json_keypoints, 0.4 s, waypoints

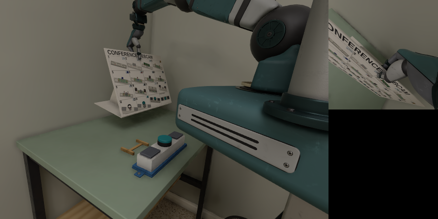R 726 1 1154, -39 -24 -89, 83 32 -46, 0, tips 15 40 124, 21 51 126, 4 52 125. Base. Camera -107 387 1133, 79 -55 -26, -55 -83 8
{"arm": {"points": [773.4, 30.1, 1260.9, 717.8, -2.3, 1159.1, 734.4, 4.2, 1149.9], "thumb": [15.2, 39.9, 123.9], "index": [20.7, 51.3, 125.8], "middle": [3.7, 52.4, 124.7]}, "base": [0.0, 0.0, 0.000]}

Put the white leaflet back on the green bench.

{"arm": {"points": [785.3, 62.0, 1204.2, 727.7, 27.7, 1104.2, 743.7, 34.8, 1094.5], "thumb": [20.6, 76.1, 103.8], "index": [18.7, 24.5, 111.6], "middle": [4.3, 43.0, 119.4]}}
